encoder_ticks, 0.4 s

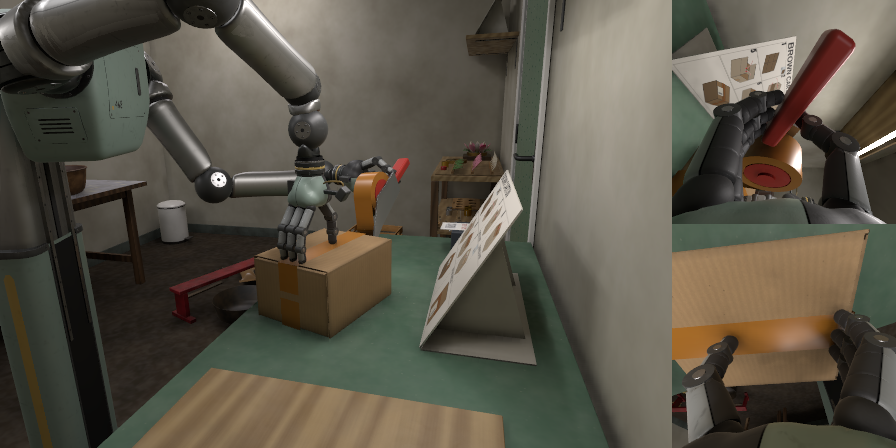R joints 104 27 -121 101 -64 7 -68, 522 -150 150, 0 -1 -100, -64 -77 1, 110, tips 0 -65 145, 23 63 147, 0 63 146, -23 64 146. L joints 28 -11 39 74 -73 -24 170, 733 126 233, 74 -67 0, -3 -4 100, 18, tips 0 19 144, 23 -9 145, 0 -17 147, -23 -27 149. Torso joints 784. Base. Camera 520 -1016 427, 5 96 -26, 100 -6 -3
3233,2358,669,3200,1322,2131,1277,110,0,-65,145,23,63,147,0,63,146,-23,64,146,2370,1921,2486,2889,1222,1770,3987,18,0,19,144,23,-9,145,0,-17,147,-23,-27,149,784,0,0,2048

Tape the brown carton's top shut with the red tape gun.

3230,2362,667,3203,1328,2124,1275,110,0,-66,146,23,63,146,0,62,146,-23,60,147,2359,1922,2485,2860,1228,1784,3967,3,0,-6,133,23,-8,145,0,0,141,-23,2,138,784,0,0,2048
